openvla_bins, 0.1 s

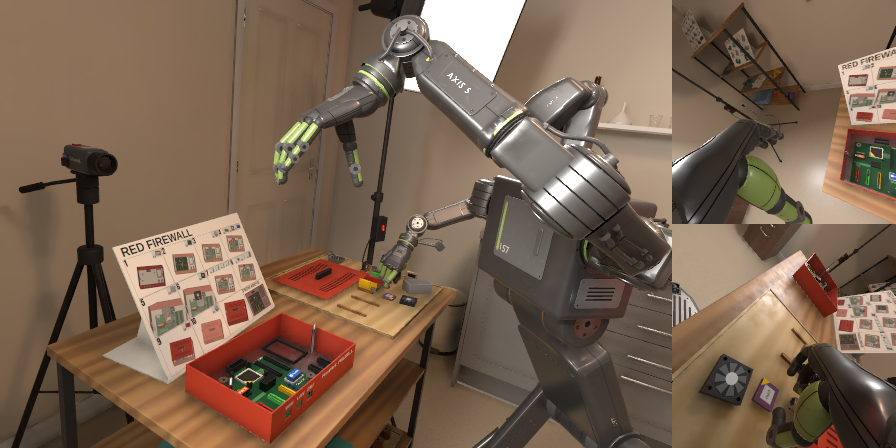R 179 207 1359, -26 91 33, -52 16 -84, 29, tips 16 17 107, 16 77 108, 6 44 74, -10 40 66, -21 39 60. L -23 -71 620, -11 96 25, 97 4 25, 96, tips 15 12 123, 21 -106 124, 4 -106 125, -13 -107 122, -28 -104 102. Base. Camera 568, 11 -96 -25

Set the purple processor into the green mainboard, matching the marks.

127 133 130 128 128 128 75 128 128 128 128 128 128 128 128 128 128 128 128 128 128 128 128 128 128 128 128 128 255 128 128 128 128 128 128 128 128 128 128 128 128 128 128 128 128 128 128
